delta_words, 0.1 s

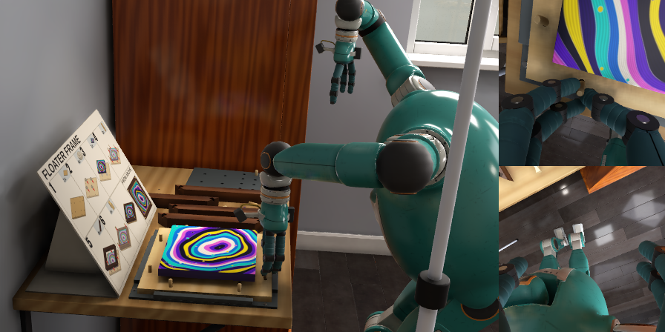R 276 453 1749, 0 100 0, 41 0 91, 113, tips 0 -65 145, 12 64 147, -12 65 146. L 77 690 1188, -2 99 -12, -17 11 98, 0, tips 0 7 145, 12 -10 146, -12 -3 145. Base. Camera 736, 2 36 93, 100 -5 0

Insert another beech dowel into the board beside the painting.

R right 0 close 1t500500500i500499500m500500500 L down 3 tipaway 0t500494497i500509496m500501499 B500500500
